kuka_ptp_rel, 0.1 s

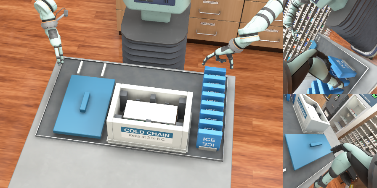R joints 62 103 -54 116 113 -56 23, 453 -348 203, 0 -1 -100, 90 43 0, 81, tips 13 -16 101, 17 93 103, 3 95 103. L joints 12 98 -12 121 143 -72 -56, 348 322 129, 17 5 -98, 10 99 7, 62, tips 13 6 104, 16 -25 72, 4 -113 98. Torso joints 278. Base. Camera 1768 199 1579, -64 -10 -76, -15 99 0

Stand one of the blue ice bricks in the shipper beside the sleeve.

L: PTP_REL {A1 -0.16, A2 -0.88, A3 -0.68, A4 -0.05, A5 -1.28, A6 0.37, A7 -0.17}
L: GRIP(62.3)
L: SET_index({index_x 0.0, index_y -1.0, index_z -1.2})
